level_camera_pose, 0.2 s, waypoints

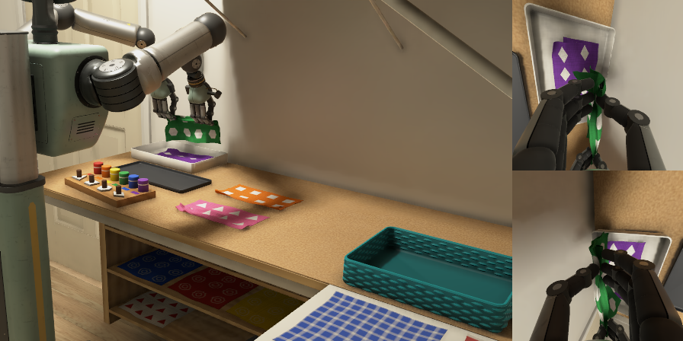R -161 414 2063, 23 91 35, -49 42 -77, 0, tips 0 -6 143, 23 15 147, 0 11 147, -23 15 146. L -307 415 2150, 23 91 36, 49 -42 76, 1, tips 0 7 143, 23 -14 147, 0 -12 147, -23 -14 147. Base. Camera 1373, 1 28 96, 100 -3 0
R460603766523591535451542423000t500500500i500500500m500500500r500500500 L423604788523591536549458576001t500500500i500500500m500500500r500500500 B500500500

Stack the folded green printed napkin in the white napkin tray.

R459604770524590535450543425000t500507497m500492497 L423604792524591535550457576000t500494497i500499500m500508497
